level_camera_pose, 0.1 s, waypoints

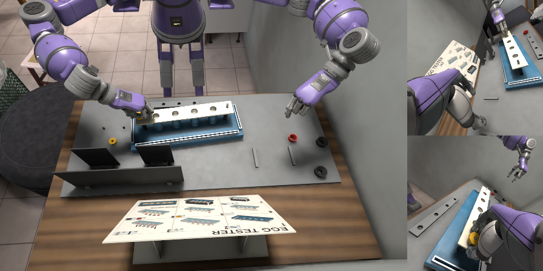R -219 655 454, 0 100 0, 99 0 11, 33, tips 15 23 124, 23 71 125, 7 71 125, -10 40 66. L 294 564 416, 0 100 -1, 82 1 58, 35, tips 15 -13 125, 15 -81 125, 6 -43 74, -10 -40 66. Base. Camera 797, 1 87 49, 100 -1 0
R445664364500600500599500511033t500500500i500500500m500500500r500500500 L574641354500600499582501558035t500500500i500500500m500500500r500500500 B500500500

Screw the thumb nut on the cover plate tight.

R445664363500600500558500581033t500501500m500499500r500500499 L574641354500600498582501557036t500501500
